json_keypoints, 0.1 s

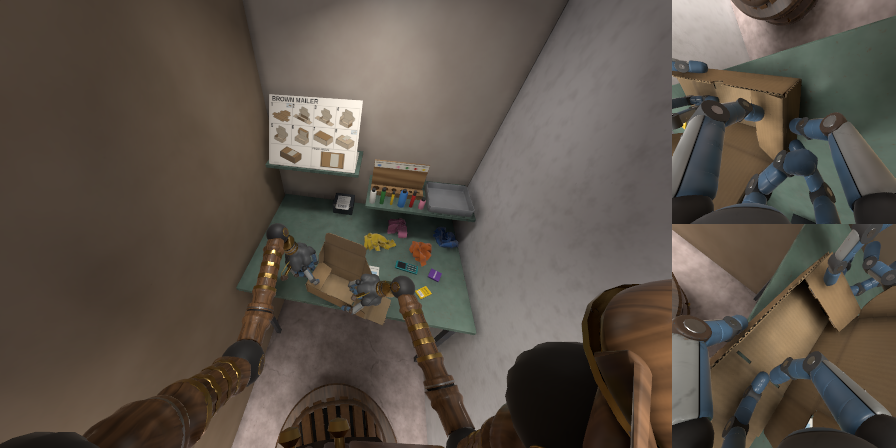R 546 -143 46, 40 52 -75, 85 -51 10, 136, tips 0 -79 178, -13 0 156, 0 77 178, -45 -1 177. L 649 11 71, -10 -41 -91, -24 90 -38, 0, tips 0 24 179, 51 1 178, 0 26 113, -25 0 179. Base. Head -8 47. Camera 111 -12 973, 67 -10 -74, -14 -99 0
{"right": {"points": [497.2, -205.7, 136.2, 479.1, -103.1, 38.0, 612.5, -183.0, 54.3], "thumb": [0.0, -78.9, 178.4], "index": [-12.9, -0.1, 156.3], "middle": [-0.2, 77.1, 178.4], "ring": [-45.4, -0.6, 177.1]}, "left": {"points": [660.7, 60.1, 180.4, 646.4, 20.1, 67.7, 651.2, 2.2, 75.2], "thumb": [0.0, 24.3, 178.6], "index": [51.3, 0.6, 177.7], "middle": [0.0, 25.8, 113.4], "ring": [-24.9, -0.2, 179.1]}, "base": [0.0, 0.0, 0.000], "head": [-0.145, 0.828]}

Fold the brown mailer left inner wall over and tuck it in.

{"right": {"points": [496.8, -205.3, 128.6, 485.2, -104.8, 32.8, 606.1, -176.7, 47.2], "thumb": [0.0, -73.9, 178.5], "index": [-13.0, -0.1, 156.3], "middle": [0.7, 65.3, 177.8], "ring": [-62.1, -2.2, 180.2]}, "left": {"points": [660.8, 43.0, 160.4, 648.0, 17.2, 43.5, 652.1, -1.6, 48.9], "thumb": [0.0, 24.5, 178.7], "index": [47.7, 9.7, 177.3], "middle": [0.1, 26.0, 114.1], "ring": [-24.3, -0.2, 179.0]}, "base": [-0.1, 0.1, 0.000]}
